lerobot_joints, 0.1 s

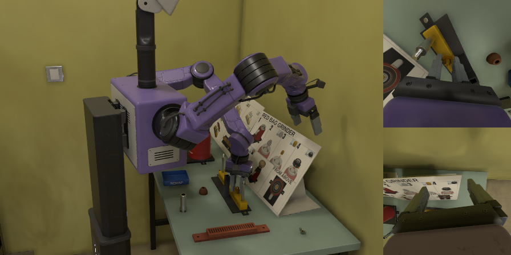R joints 152 39 34 106 96 63 27, 567 -230 333, 44 1 -90, 3 -100 0, 94. L joints 105 -10 56 90 90 64 -69, 372 -106 55, 0 1 -100, -62 78 1, 27. Torso joints 840. Base. Camera -346 -1210 814, 40 84 -36, 91 -42 1
{"right_j1.pos": 151.9, "right_j2.pos": 38.7, "right_j3.pos": 33.7, "right_j4.pos": 105.9, "right_j5.pos": 95.8, "right_j6.pos": 63.4, "right_j7.pos": 26.9, "right_grip.pos": 100, "left_j1.pos": 104.6, "left_j2.pos": -10.1, "left_j3.pos": 56.0, "left_j4.pos": 90.3, "left_j5.pos": 90.1, "left_j6.pos": 64.4, "left_j7.pos": -68.9, "left_grip.pos": 29, "t1.pos": 840.2, "forward.pos": 0.0, "left.pos": 0.0, "turn_left.pos": 0.0}

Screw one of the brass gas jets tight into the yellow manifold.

{"right_j1.pos": 152.0, "right_j2.pos": 38.8, "right_j3.pos": 33.7, "right_j4.pos": 105.9, "right_j5.pos": 95.8, "right_j6.pos": 63.4, "right_j7.pos": 26.9, "right_grip.pos": 100, "left_j1.pos": 105.2, "left_j2.pos": -10.4, "left_j3.pos": 55.5, "left_j4.pos": 90.6, "left_j5.pos": 90.9, "left_j6.pos": 63.3, "left_j7.pos": -35.1, "left_grip.pos": 29, "t1.pos": 840.3, "forward.pos": 0.0, "left.pos": 0.0, "turn_left.pos": 0.0}
